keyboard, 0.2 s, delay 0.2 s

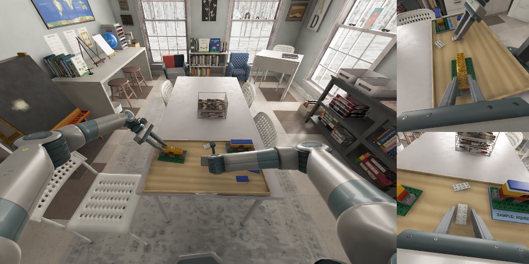R 78 684 509, 1 74 67, 100 0 -2, 48. L -205 636 551, 65 76 -10, -16 0 -99, 30. Base. Camera 713, 0 68 73, 100 0 0

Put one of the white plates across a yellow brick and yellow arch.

R> w1 L> r3 x30
